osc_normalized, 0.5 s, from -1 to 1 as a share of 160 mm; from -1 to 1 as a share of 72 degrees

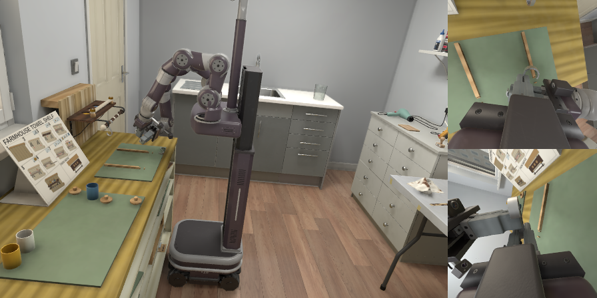R 391 99 124, 42 87 -24, 32 -39 -86, 11. L 415 81 150, 32 -38 -86, -43 -87 23, 1. Base. Camera 35 1681 739, -4 -93 -37, -99 1 10

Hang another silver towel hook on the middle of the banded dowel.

[0.000, 0.000, 0.000, 0.000, 0.000, 0.000, 1.00, -0.001, -0.002, -0.001, 0.000, 0.000, 0.000, 0.71, 0.000, 0.000, 0.000]
